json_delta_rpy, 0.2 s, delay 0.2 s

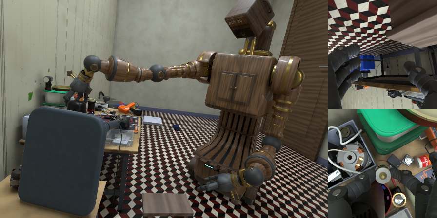R 764 -566 508, 15 -46 -87, -93 -37 4, 17, tips 0 -17 144, 23 78 145, 0 17 146, -23 78 145. L 418 50 226, 5 -80 -60, 99 -4 14, 70, tips 0 44 144, 23 -42 147, 0 -43 147, -23 -43 146. Camera 1212 332 731, -79 -58 -20, -61 78 15

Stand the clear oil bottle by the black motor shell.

{"right": {"position": {"x": 0.0, "y": 0.0, "z": -4.8}, "grip": 0.02}, "left": {"grip": 0.56}}
